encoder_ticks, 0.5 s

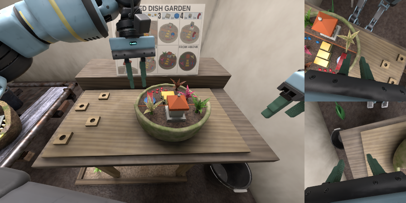R joints 143 62 -85 111 104 -106 41, 471 -323 147, 1 -2 -100, -19 98 -2, 62. L joints 142 25 -84 83 -54 106 -92, 487 96 191, -35 -13 -93, -36 93 1, 25. Torso joints 258. Base. Head 9 46. Camera 238 12 379, 69 11 -72, 16 -99 0
3671,2753,1077,3314,3228,848,2509,62,3664,2335,1087,2997,1434,3258,998,25,258,0,0,2048,2150,2572

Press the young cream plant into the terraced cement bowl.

3673,2752,1078,3314,3229,846,2510,62,3723,2524,1102,3144,1346,3303,945,60,257,0,0,2048,2150,2572
